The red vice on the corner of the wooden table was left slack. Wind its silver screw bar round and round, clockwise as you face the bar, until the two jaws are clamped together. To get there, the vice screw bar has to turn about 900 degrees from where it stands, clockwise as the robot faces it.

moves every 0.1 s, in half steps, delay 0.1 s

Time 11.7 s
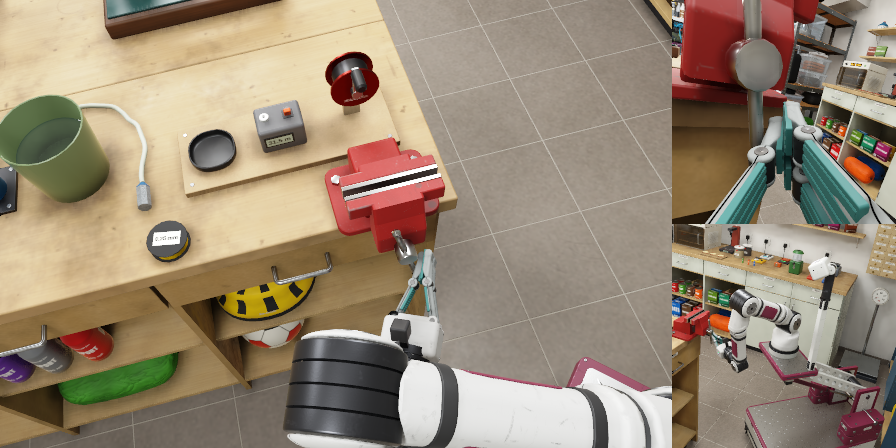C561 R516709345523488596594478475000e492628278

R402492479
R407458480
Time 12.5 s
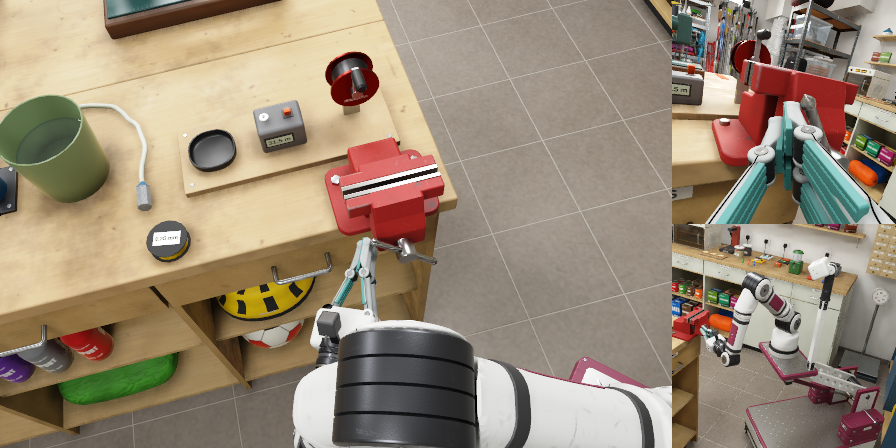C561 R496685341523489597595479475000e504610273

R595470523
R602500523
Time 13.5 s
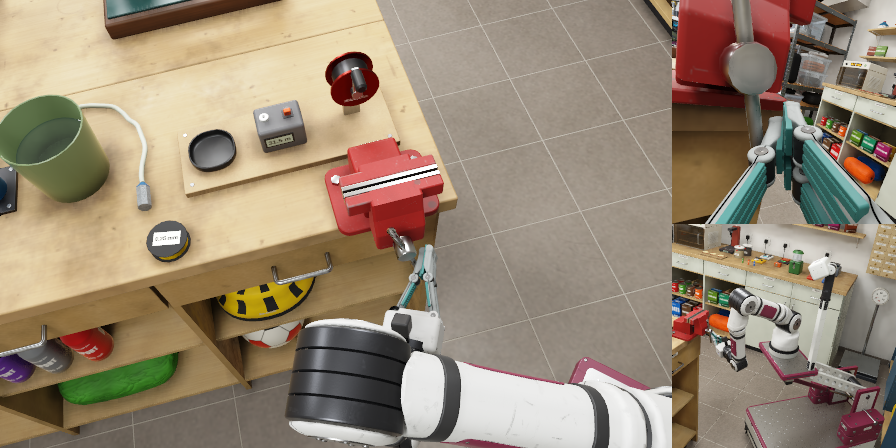C561 R516709346523488597594478475000e493628280

R410502481
R424478484
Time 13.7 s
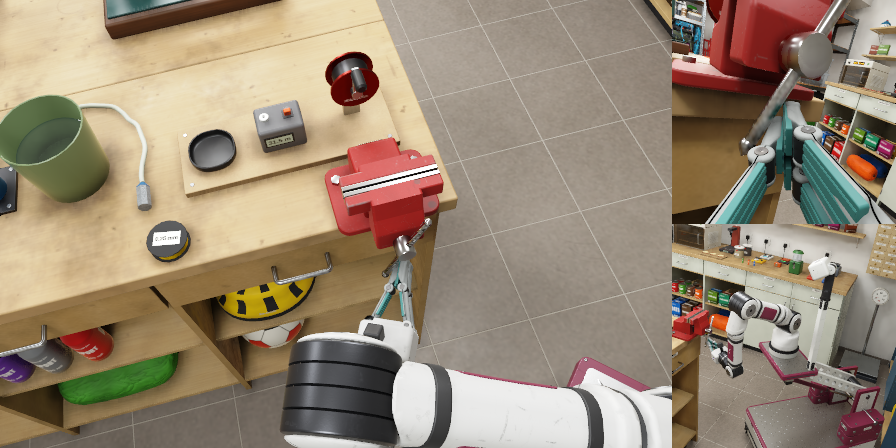C561 R506711344523488597594478475000e491631279

R444466489
R463468491
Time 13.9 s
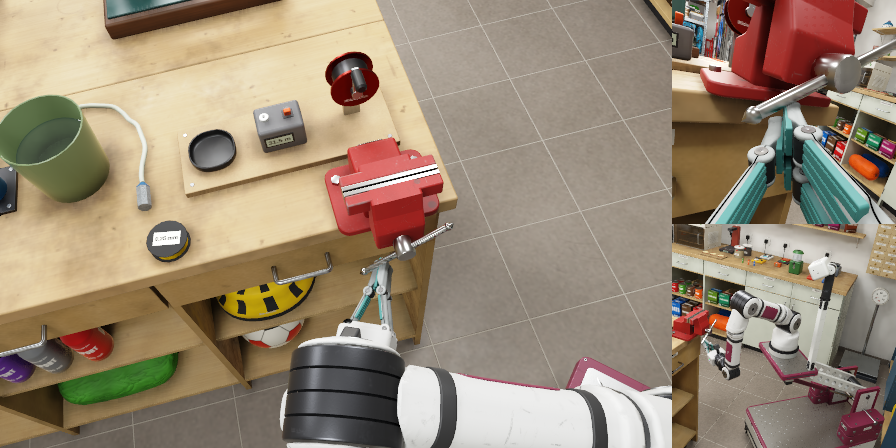C561 R499708343523489597594478475000e492629277

R485480496
R496490498
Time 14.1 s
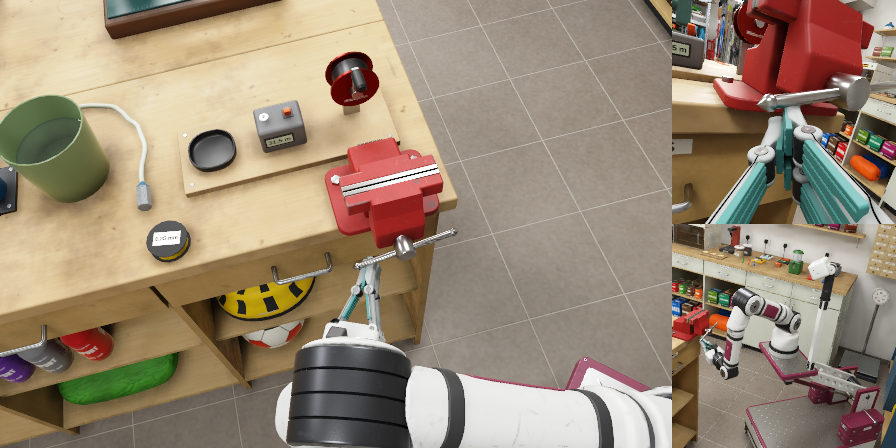C561 R495706342523489597594478475000e493626276

hold
hold
R500494500
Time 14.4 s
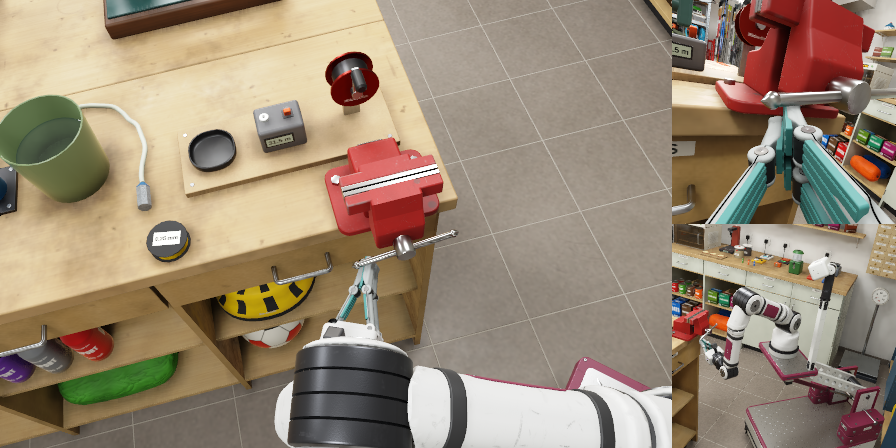C561 R495705342523489597594478475000e493625276

R497490499
R496488498
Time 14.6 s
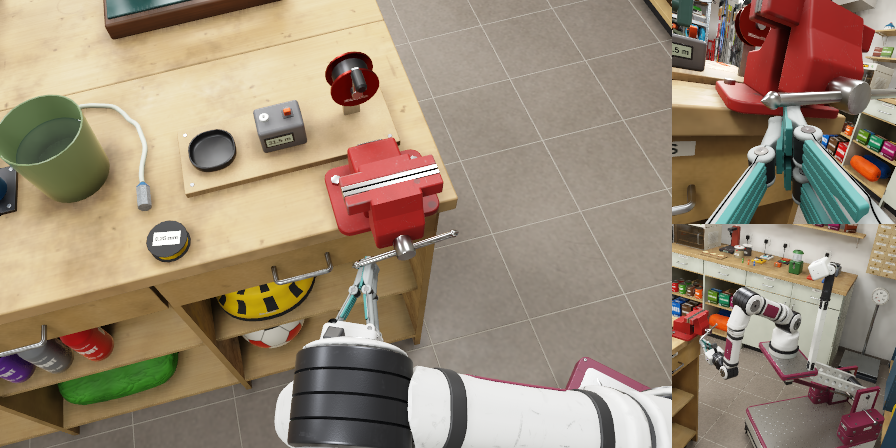C561 R495705342523489597594478475000e493625276

R496486498
R496486498
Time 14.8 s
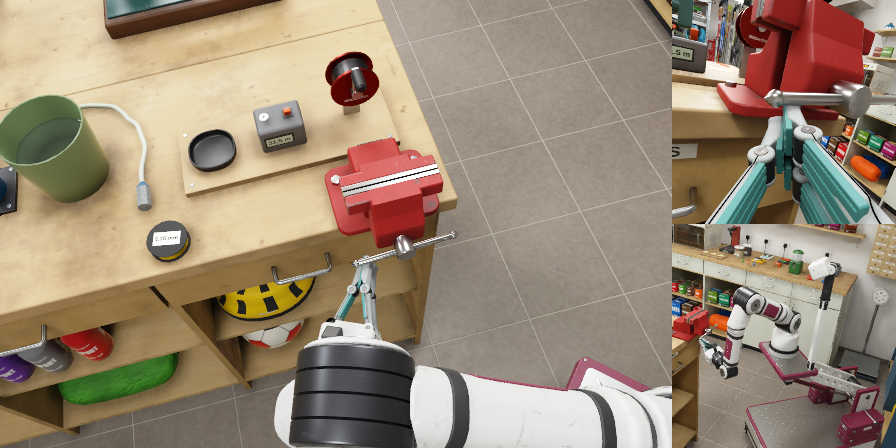C561 R494704342523489597594479475000e494625275

R496486498
R497486499
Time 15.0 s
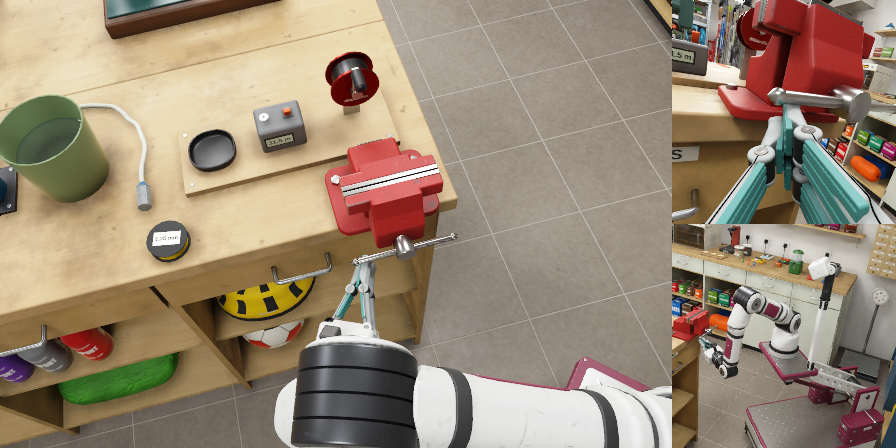C561 R494703342523489597594478475000e494624275

R494482499
R502496499500500500500
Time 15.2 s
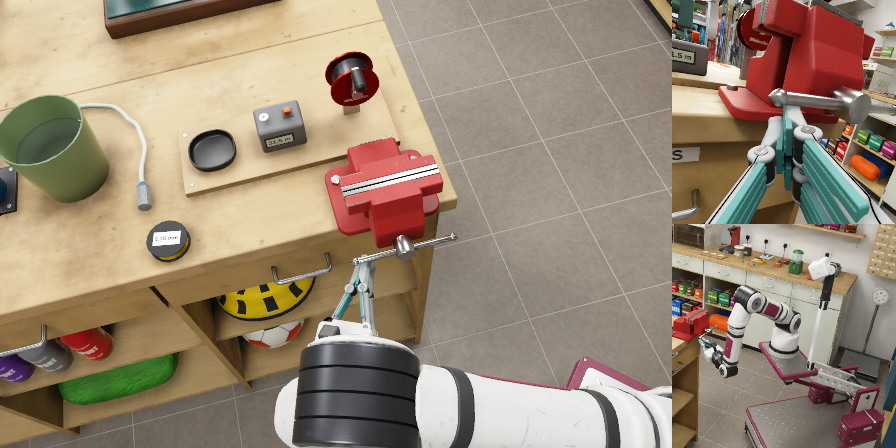C561 R494703342523490597594478475000e495623275

hold
hold
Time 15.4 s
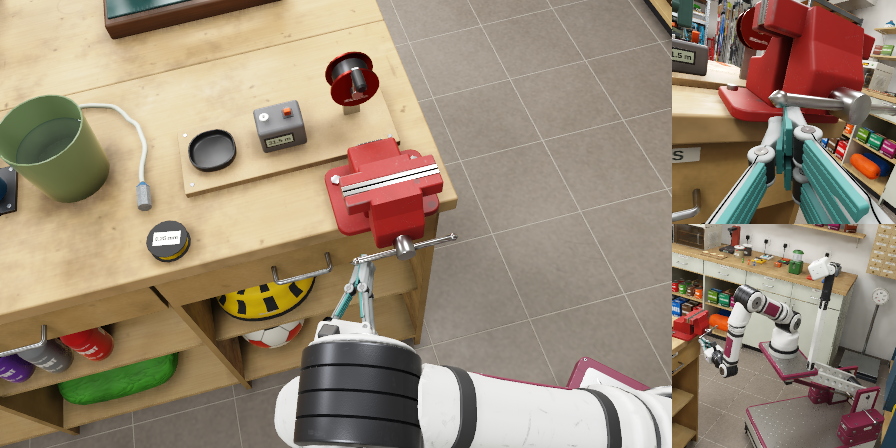C561 R494703342523490597594479475000e495623275

hold
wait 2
R498506489503498501500
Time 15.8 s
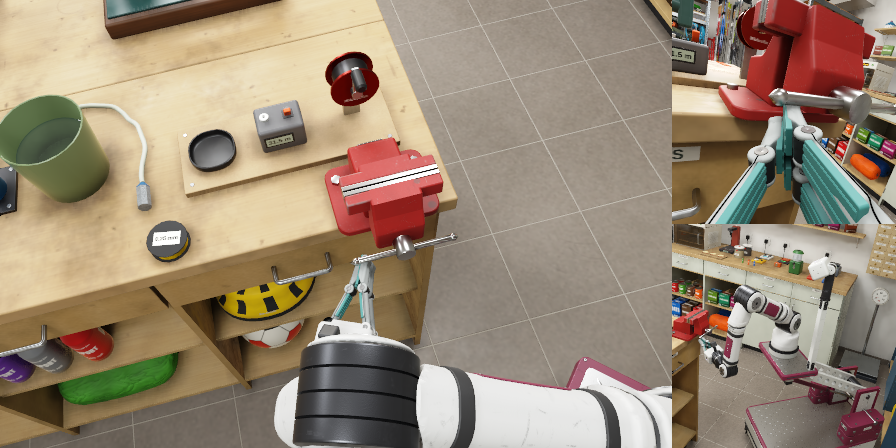C561 R494703342523490597594478475000e495623275

R495514474
R490516449502500499500
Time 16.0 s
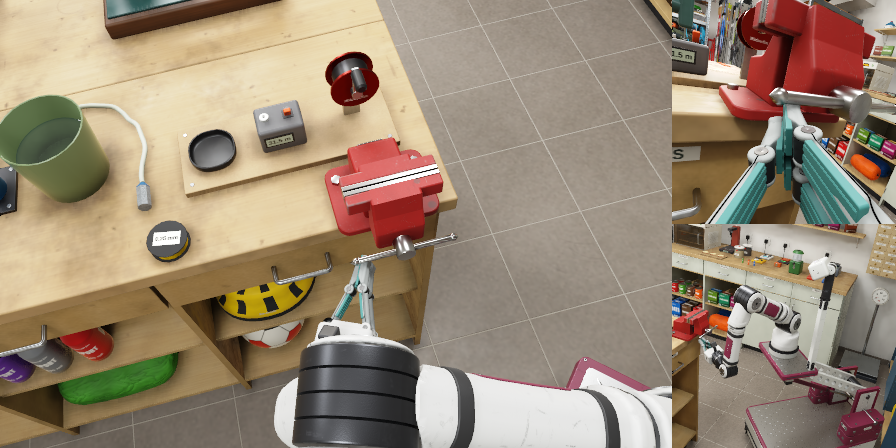C561 R493704341523489597595479475000e494624275

R485514428502500499540
R482512416500500500540
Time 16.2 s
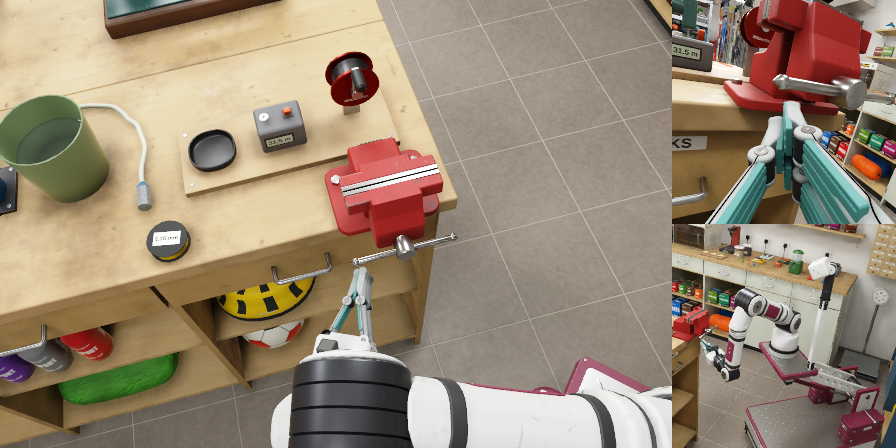C561 R492706336523489597595479476000e493626272

R483508417500500500540
R485506423500500500540
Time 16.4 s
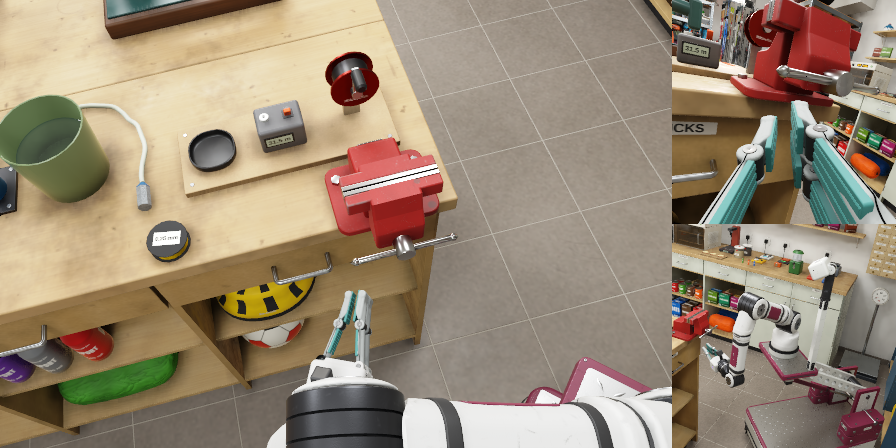C561 R490707329522488597595479476011e492628267

R488504438500502500540
R491502458500502500540
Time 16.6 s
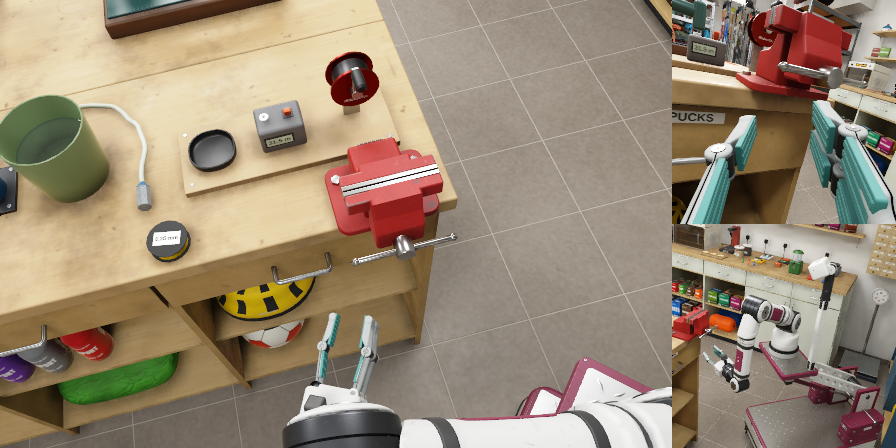C561 R488708320522488597595479476046e492629262

R495500474500500500540e500506476
R499498488500500500526e502500482
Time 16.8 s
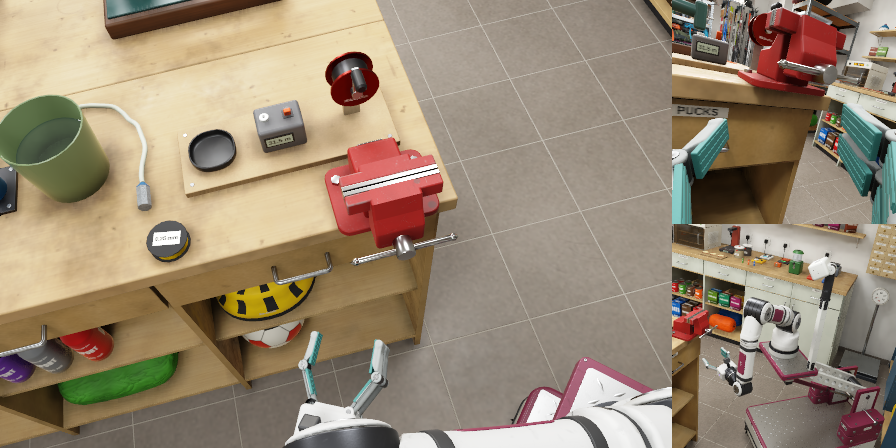C561 R487709313523489597594479475095e492630259

hold
hold
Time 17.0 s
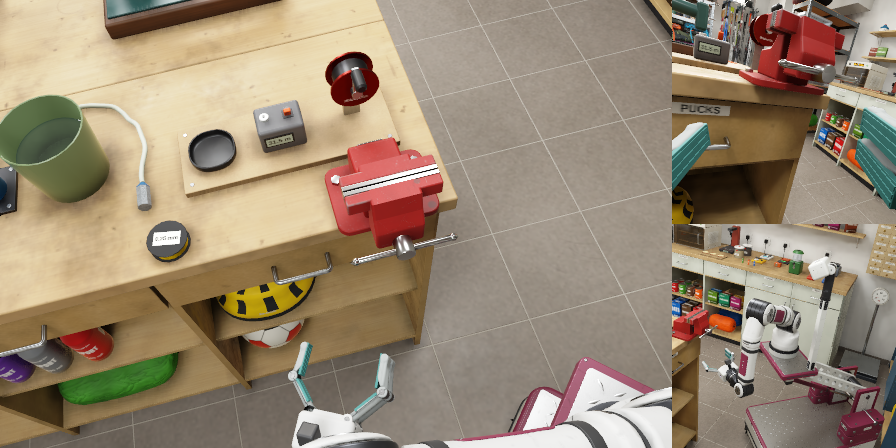C561 R486709311523489597594478475120e492631257

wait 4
R502498499
hold
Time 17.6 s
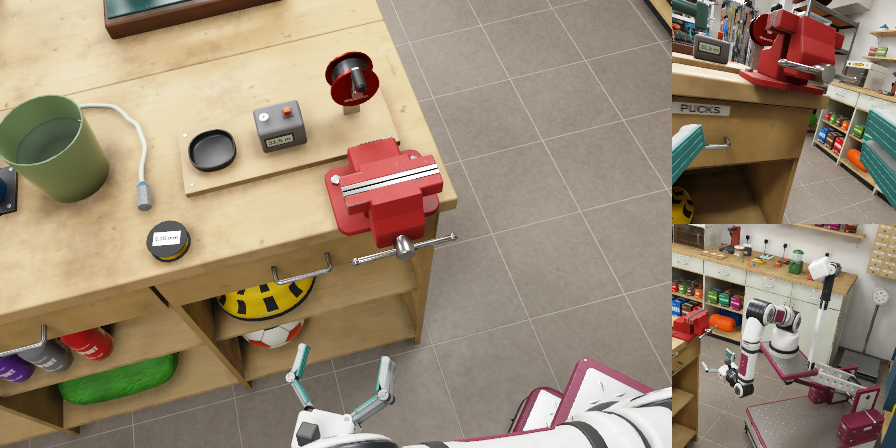C561 R486709311523489597594478475120e492631257

R503496501
hold
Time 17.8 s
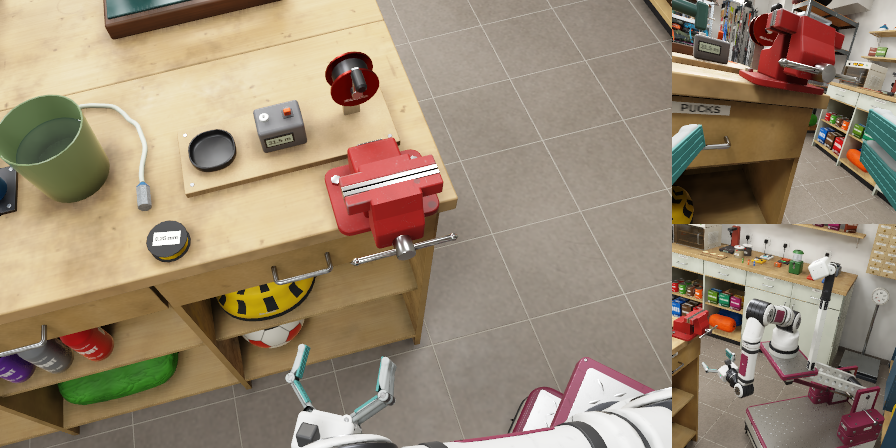C561 R486709311523489597594478475120e492631257

hold
hold
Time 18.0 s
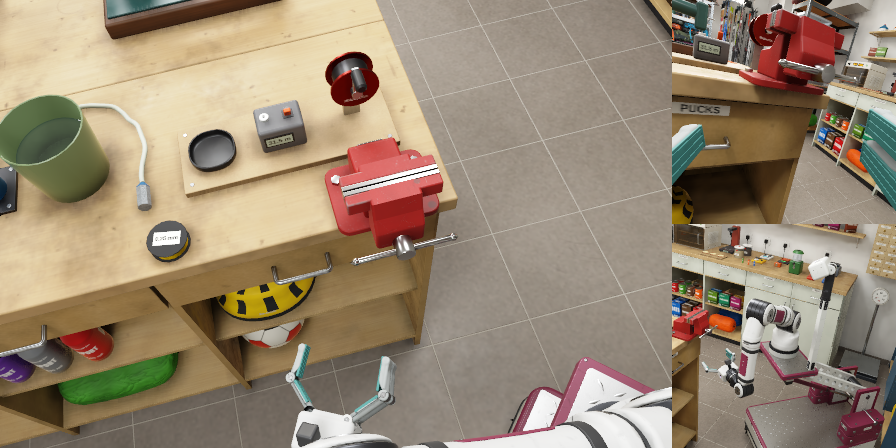C561 R486709311523489597594478475120e492631257

hold
hold
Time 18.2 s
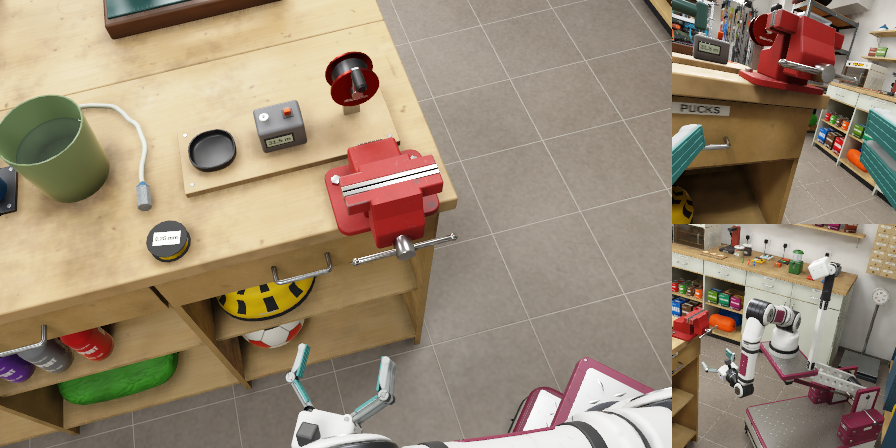C561 R486709311523489597594478475120e492631257

hold
hold
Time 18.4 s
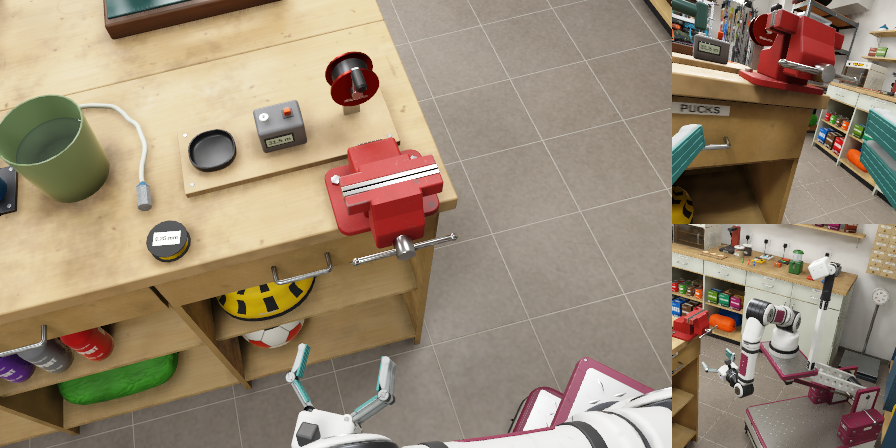C561 R486709311523489597594478475120e492631257

done
